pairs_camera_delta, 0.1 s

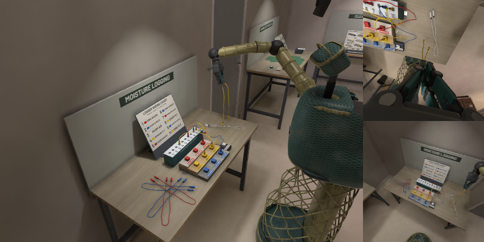R 318 -311 1872, 29 91 30, 63 -42 66, 3. Base. Camera 1166, -5 -85 -52

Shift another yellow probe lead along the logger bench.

position x=+0 y=+0 z=+0 rotation rx=+0.1 ry=+0.0 rz=-0.1 grip=-3 | base forward=+0 left=+0 turn_left=+0.0
